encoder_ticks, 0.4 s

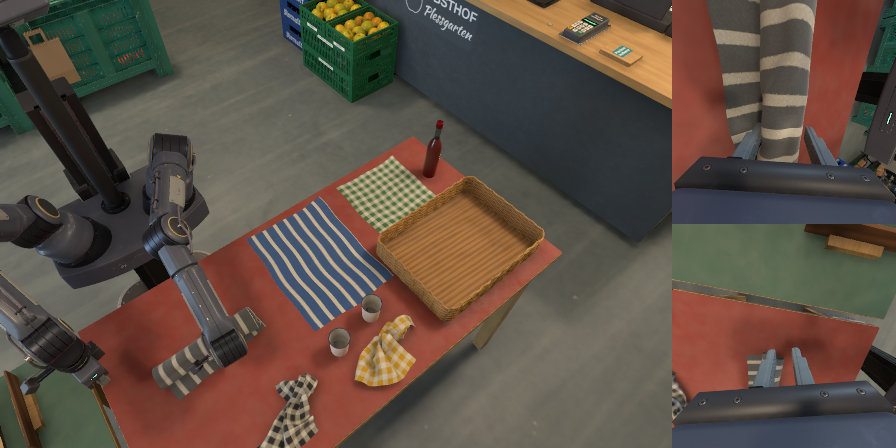R joints 3 33 6 90 -27 61 91, 508 -236 171, 0 0 -100, -97 -25 0, 22. L joints -26 93 -57 32 -136 -107 94, 531 36 37, -58 1 -81, -81 1 58, 58. Torso joints 535. Base. Camera 1118 1 1216, -47 36 -80, 62 78 -1
2085,2423,2114,3070,1744,2740,3085,22,1753,3103,1397,2417,497,836,3112,58,535,0,0,2048

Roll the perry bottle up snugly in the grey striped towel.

2085,2423,2114,3070,1744,2741,3085,22,1758,3102,1396,2404,497,828,3117,58,535,0,0,2048
